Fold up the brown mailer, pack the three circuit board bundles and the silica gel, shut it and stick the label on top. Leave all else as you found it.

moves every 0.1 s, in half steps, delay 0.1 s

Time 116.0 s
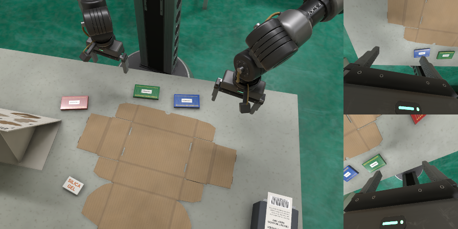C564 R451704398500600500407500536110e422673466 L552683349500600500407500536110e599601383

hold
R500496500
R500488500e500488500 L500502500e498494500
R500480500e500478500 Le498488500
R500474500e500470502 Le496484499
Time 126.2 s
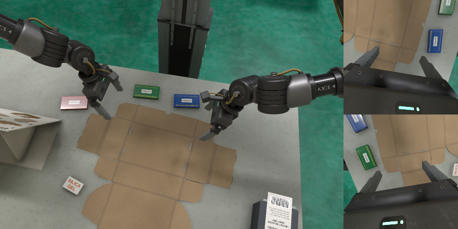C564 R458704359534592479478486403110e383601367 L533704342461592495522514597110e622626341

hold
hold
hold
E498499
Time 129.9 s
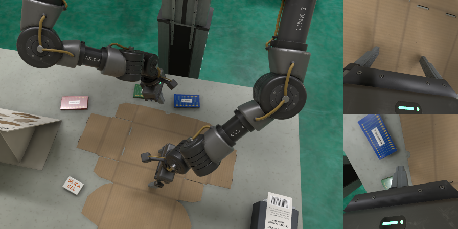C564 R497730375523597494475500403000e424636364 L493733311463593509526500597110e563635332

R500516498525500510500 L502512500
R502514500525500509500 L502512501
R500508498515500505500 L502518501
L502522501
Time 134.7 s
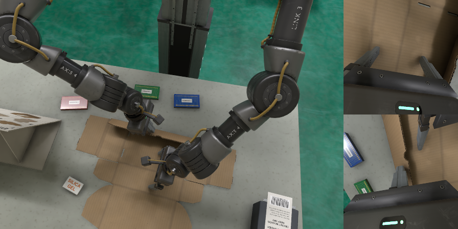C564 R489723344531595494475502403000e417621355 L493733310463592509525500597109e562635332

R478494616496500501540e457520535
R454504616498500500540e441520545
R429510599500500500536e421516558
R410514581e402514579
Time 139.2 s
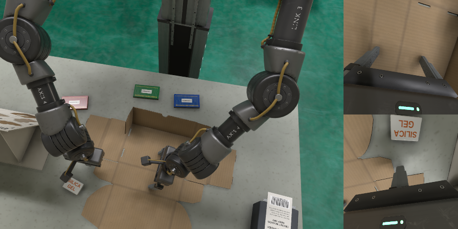C564 R436732315489599503403489522000e422624355 L493733310463592509525500597109e562635332

hold
hold
hold
hold
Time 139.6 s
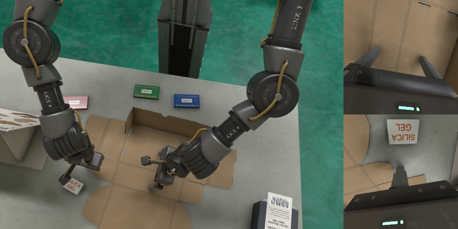C564 R435732314489599503404488526000e425625355 L493733310463593509525500597109e561635332

R500502498
R500504500
hold
hold
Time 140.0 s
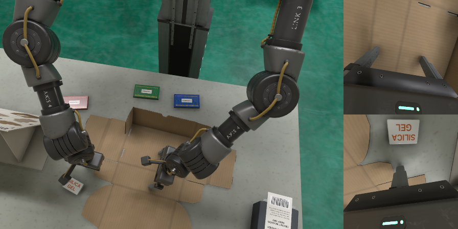C564 R435733314488599503404488525000e425625355 L493733310463592509525500597109e561635332

hold
R504508493
R510514489500498502500
R510514491
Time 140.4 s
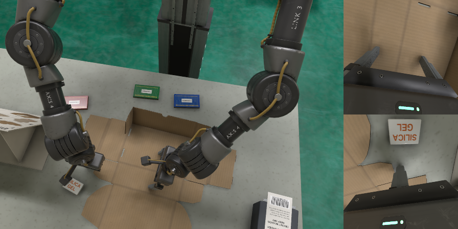C564 R436734313488599503404488525000e426625355 L493733310463593509525500597109e561635332

R509510494500500500500
R507506496
R513504495
R513502495
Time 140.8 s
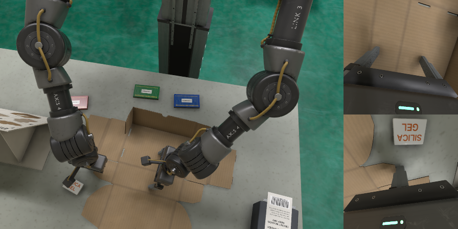C564 R438735313488599503404487525000e431627355 L493733310463593509525500597109e561635332

R509498496
R509486496
R511474495
R517466494
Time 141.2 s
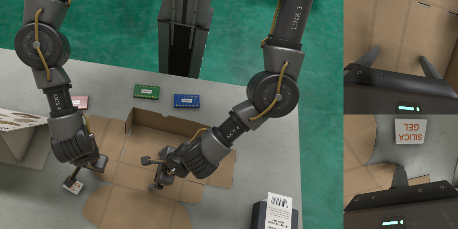C564 R438733313487599503404486525000e431626354 L493733310463593509525500597109e562635332

R519464493499500496500e471472489
R501482498497500488500
R481506505497500478500
R479536505494500473500
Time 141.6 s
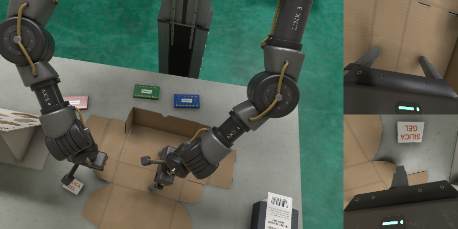C564 R439727312492600501403492525000e423621353 L493733310463592509525500597109e562635332

R492552500492500473500
R509536496495500479500
R517506492496500482500 L501520506
R519484493495500481500
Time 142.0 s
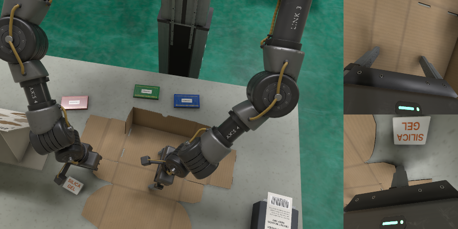C564 R438734313510599497404511525000e415626359 L493733310463593509525500597109e562635332

R521470493494500475500
R531462491493500471500 L501520506
R538460489494500473500
R548464486496498482500
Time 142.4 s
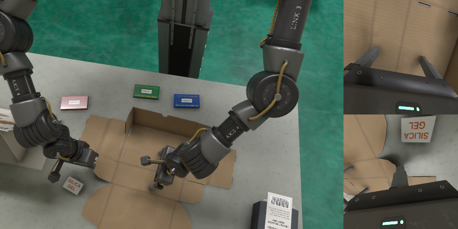C564 R441727312526596493407527524000e407624362 L493733310464593509525500597109e562635332

R556472485497500497500 L501520506
R557482488495504524500e527488477
R556490495492504543500
R559502490495502538500
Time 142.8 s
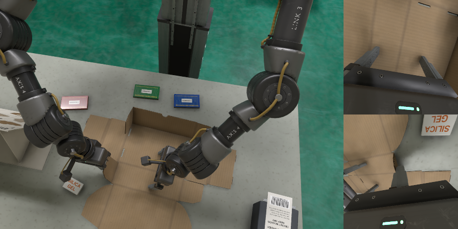C564 R453722310519598489405521524000e407622360 L493733310463593509525500597109e562635332

R556516487499502523500 L501520506
R548530485499500506500
R540538488498500492500
R529540491497500488500
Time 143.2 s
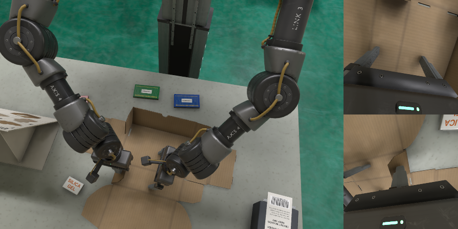C564 R464726307506599487403509524000e423624355 L493733310463592509525500597109e562635332

R517534494498500490500 L501520506
R511526495
R505518495
hold
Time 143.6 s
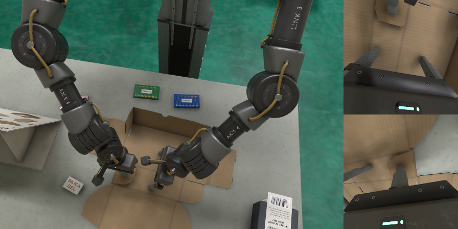C564 R468732307512598486404515524000e429629357 L493733310463593509525500597109e562635332

R500504498
hold
hold
hold
hold
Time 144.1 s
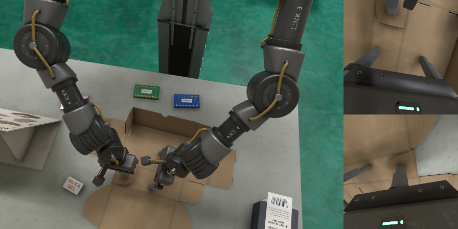C564 R468732307512598486404515524000e429629357 L493733310463593509525500597109e562635332

R498504499
hold
hold
hold
R473466506512498499500
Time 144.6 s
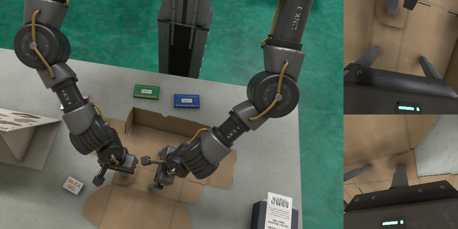C564 R468733307512598486404515524000e429629357 L493733310463592509525500597109e562635332

R448432516523498501540
R457418529512498505540
R481420542494500508540e415486524
R497428556484500510540e421506539
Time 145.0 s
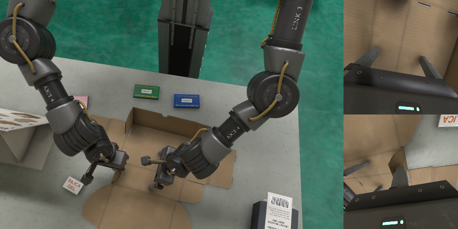C564 R461721310510599494404511525003e419622355 L493733310463592509525500597109e562635332

R512454584480500511540e444518540
R527486605479502513540
R534512615479502513540
R532542601479502513540
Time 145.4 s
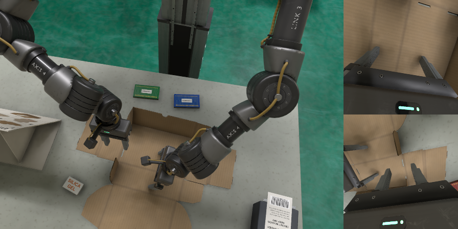C564 R463711328502598479403507524061e406626364 L493733310463593509525500597109e562635332

R526582574478500511535e519576561
R512598542482500510500e513558553
R499582521e510526524
R497552497496500501500e508504500
